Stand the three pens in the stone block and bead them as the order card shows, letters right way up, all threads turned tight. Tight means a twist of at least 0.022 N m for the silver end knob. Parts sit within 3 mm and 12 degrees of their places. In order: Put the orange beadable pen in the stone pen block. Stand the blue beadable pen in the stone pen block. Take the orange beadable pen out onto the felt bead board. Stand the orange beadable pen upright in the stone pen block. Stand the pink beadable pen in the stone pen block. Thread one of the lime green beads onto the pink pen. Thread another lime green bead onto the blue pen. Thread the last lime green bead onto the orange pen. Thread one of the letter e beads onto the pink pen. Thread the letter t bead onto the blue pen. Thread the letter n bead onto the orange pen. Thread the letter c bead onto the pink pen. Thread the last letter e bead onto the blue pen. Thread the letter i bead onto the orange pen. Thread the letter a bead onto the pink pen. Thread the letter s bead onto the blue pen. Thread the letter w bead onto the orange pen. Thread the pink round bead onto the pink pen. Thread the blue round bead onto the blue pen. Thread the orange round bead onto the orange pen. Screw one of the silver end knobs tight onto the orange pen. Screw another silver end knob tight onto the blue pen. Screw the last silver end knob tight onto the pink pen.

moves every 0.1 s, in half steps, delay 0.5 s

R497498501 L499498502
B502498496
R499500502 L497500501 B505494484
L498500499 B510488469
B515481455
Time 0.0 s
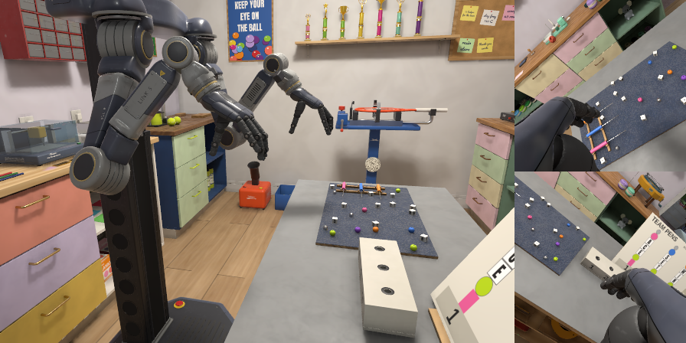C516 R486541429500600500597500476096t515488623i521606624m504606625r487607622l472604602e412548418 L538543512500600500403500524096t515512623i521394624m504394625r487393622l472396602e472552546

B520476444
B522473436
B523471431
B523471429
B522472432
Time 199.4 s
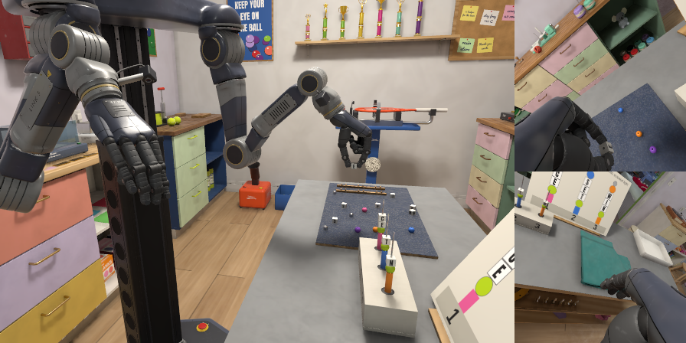C516 R451541372500600500576500435096t515488623i521606624m504606625r487607622l472604602e380548395 L560555455500600500402500519004t515467624i516440626m507456573r490460565l479461558e484556494

L493490393
L492494394
L493498401498504499500
L494500411
L493510431
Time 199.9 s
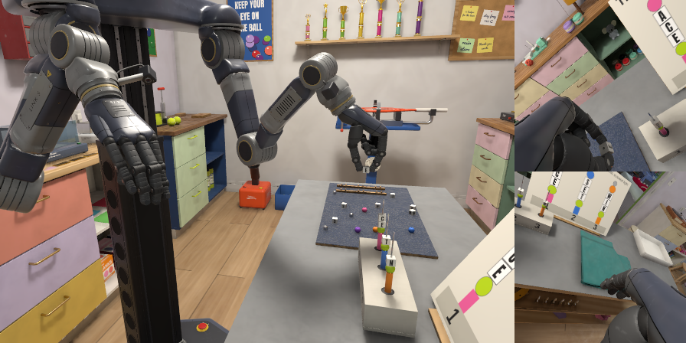C516 R451541372500600500576500435096t515488623i521606624m504606625r487607622l472604602e380548395 L558550425500600500402500521004t515467624i516440626m507456573r490460565l479461558e496550480

L494520452
L498522474
L501518489
L501512498
L499506502
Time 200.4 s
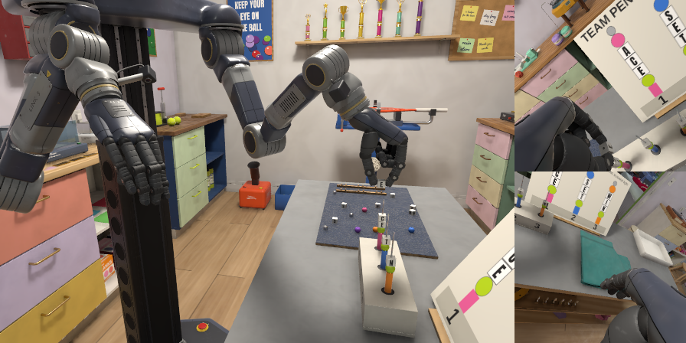C516 R451541372500600500576500435096t515488623i521606624m504606625r487607622l472604602e380548395 L556549397500600500403500523004t515467624i516440626m507456573r490460565l479461558e501540465

hold
hold
hold
hold
hold
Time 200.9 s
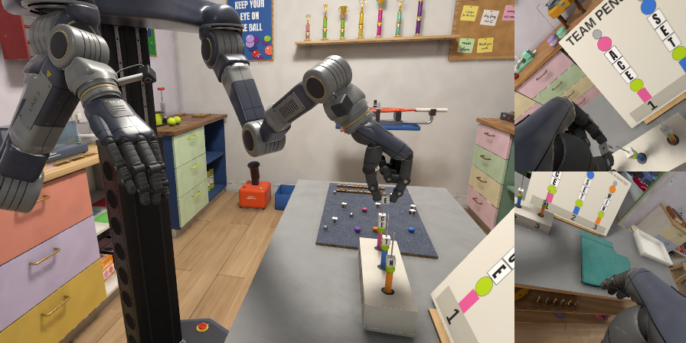C516 R451541372500600500576500435096t515488623i521606624m504606625r487607622l472604602e380548395 L556554391500600500403501524004t515467624i516440626m507456573r490460565l479461558e500539462

L500498504
hold
hold
L501500503502500501500
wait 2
L500502500
L501506498
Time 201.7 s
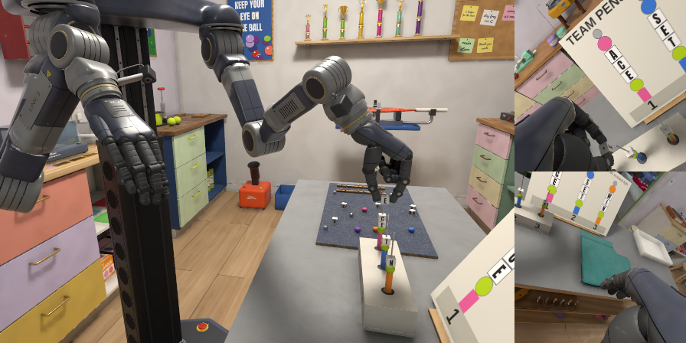C516 R451541372500600500576500435096t515488623i521606624m504606625r487607622l472604602e380548395 L556554392501600500403501524004t515467624i516440626m507456573r490460565l479461558e500539462

L505508496
L505510494
L505510496
L504512497
L502510501
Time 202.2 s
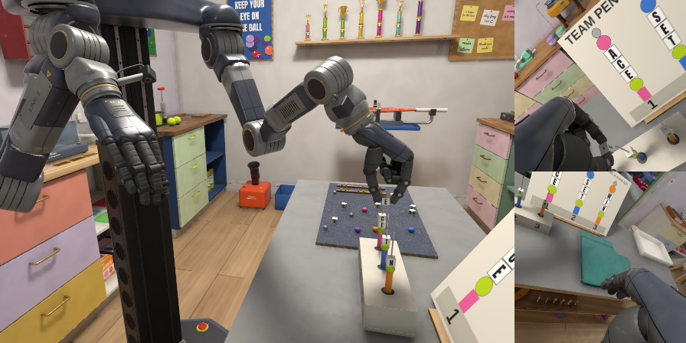C516 R451541372500600500576500435096t515488623i521606624m504606625r487607622l472604602e380548395 L556555391500600501403500524004t515467624i516440626m507456573r490460565l479461558e500539462

L499508502
L499506502
L499506502
hold
hold
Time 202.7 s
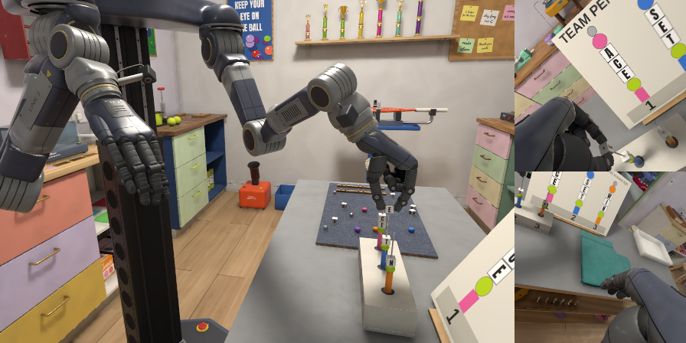C516 R451541372500600500576500435096t515488623i521606624m504606625r487607622l472604602e380548395 L558558390500600501403500524004t515467624i516440626m507456573r490460565l479461558e501538461

hold
L500508504
L500518504498498499500
L499528502
L499532502500496500500
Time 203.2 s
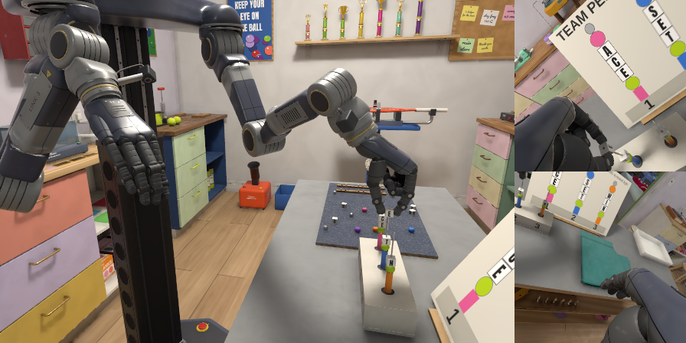C516 R451541372500600500576500435096t515488623i521606624m504606625r487607622l472604602e380548395 L558560390500600501403500524004t515467624i516440626m507456573r490460565l479461558e500539462

L499530502
L499526502500496500500
L499518502
L499510502
L498504504
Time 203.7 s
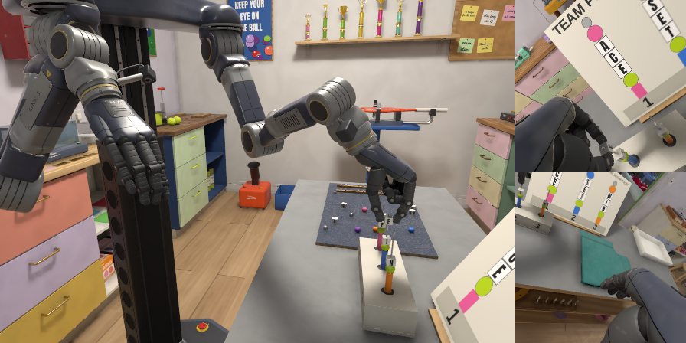C516 R451541372500600500576500435096t515488623i521606624m504606625r487607622l472604602e380548395 L558565390500600500403500522004t515467624i516440626m507456573r490460565l479461558e499540463

hold
L501500503
hold
hold
L499498502
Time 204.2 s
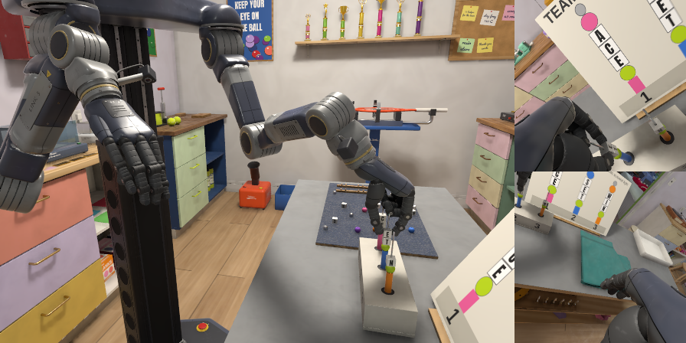C516 R451541372500600500576500435096t515488623i521606624m504606625r487607622l472604602e380548395 L558570390500600500402500520004t515467624i516440626m507456573r490460565l479461558e499541464

hold
hold
hold
Lt500499500i500501500
Lt500499500i500501500
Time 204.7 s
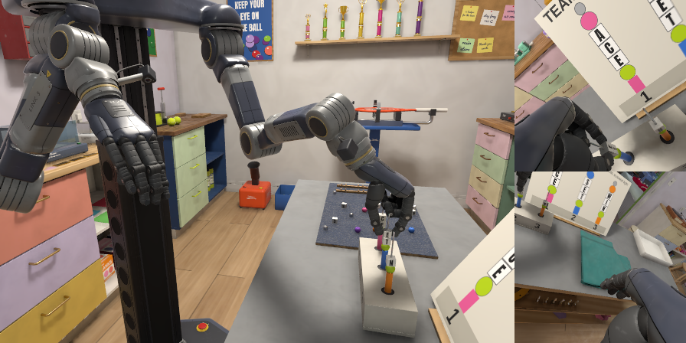C516 R451541372500600500576500435096t515488623i521606624m504606625r487607622l472604602e380548395 L558571390500600500402500520004t515467624i516441626m507456573r490460565l479461558e498541464

Lt500502500i500499500
Lt500503500i500497500
Lt500504500i499495500
Lt500504500i499494500
Lm500500501r500500501l500500501
hold
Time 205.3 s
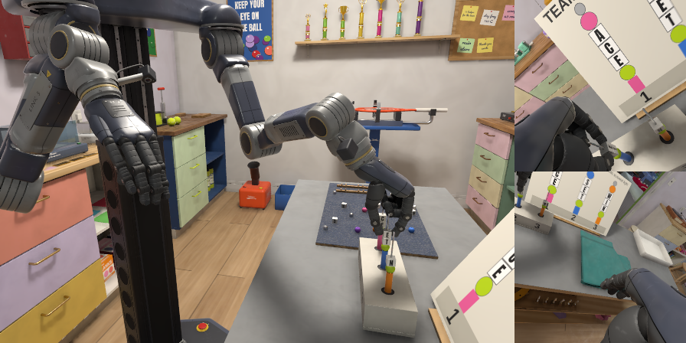C516 R451541372500600500576500435096t515488623i521606624m504606625r487607622l472604602e380548395 L558571390500600500402500520004t515467625i516440626m507456573r490460565l479461558e498541464

hold
hold
hold
hold
hold
